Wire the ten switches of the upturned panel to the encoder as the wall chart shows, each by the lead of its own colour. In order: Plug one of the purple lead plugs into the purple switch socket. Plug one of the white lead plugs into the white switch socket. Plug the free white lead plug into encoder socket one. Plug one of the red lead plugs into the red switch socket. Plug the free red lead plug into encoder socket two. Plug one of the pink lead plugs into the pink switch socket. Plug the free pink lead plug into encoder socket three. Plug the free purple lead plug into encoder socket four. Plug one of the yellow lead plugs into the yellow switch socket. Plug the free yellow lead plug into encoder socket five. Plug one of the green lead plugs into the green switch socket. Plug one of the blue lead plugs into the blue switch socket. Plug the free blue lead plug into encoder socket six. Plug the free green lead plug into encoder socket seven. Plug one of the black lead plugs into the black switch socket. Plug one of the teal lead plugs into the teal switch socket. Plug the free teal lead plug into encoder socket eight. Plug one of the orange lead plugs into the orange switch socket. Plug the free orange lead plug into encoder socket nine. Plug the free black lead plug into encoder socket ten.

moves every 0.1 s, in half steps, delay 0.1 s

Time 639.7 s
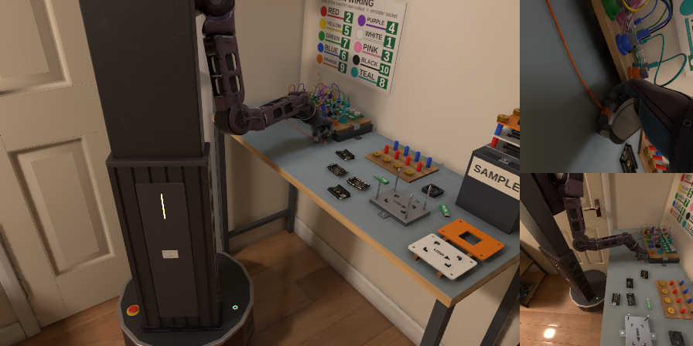C532 R557662562525594477569500573003t514528589i517549590m506537558r492533552l482534547e481617510

Rt501506497i500495498r500500498l500500498
Rt502508496i501493497m500500498r500500498e515494486
Rt502510495i501491496m500500498r500500498l500500498e538482463
Rt502508496i501493497m500500498r500501498e559470448
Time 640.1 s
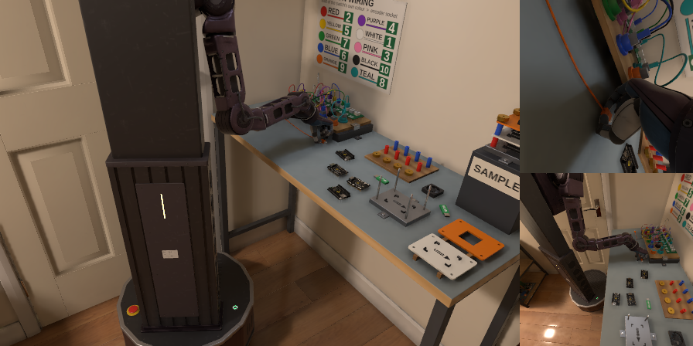C532 R557662562525594477569500573003t514527590i516549590m506537555r492533550l482534545e482616509

Rt501506497i500495497l500501498e569460448
Rt501508496i500493496m500501499l500501499e572456453
R500496497t501510495i501492496r500501499e570452459
R502482487t502512494i502490495e548460463
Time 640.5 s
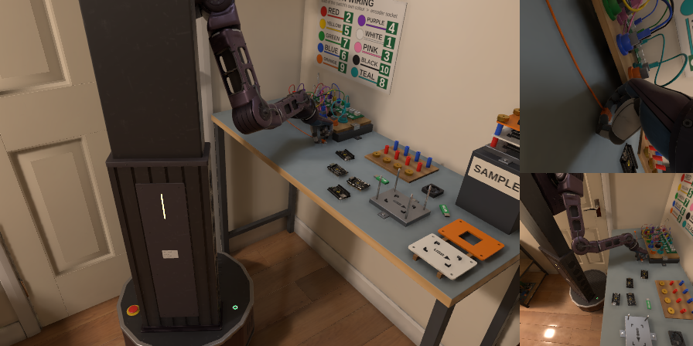C532 R557662562525594477569500573003t514527589i515549590m506538553r492534548l482535543e495609499

R506466475t502514493i502488493
R512460455t502512494i502490494r499501499
R518462439t501507497i500494497m500500499l500501499
R521470429t501505498i498496498
